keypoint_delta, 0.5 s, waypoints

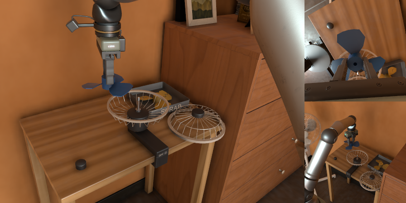R -107 306 671, -1 100 0, -30 0 95, 36. Camera 521, 3 49 87, 100 -6 0

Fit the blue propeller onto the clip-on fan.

R580516530499500510505501491
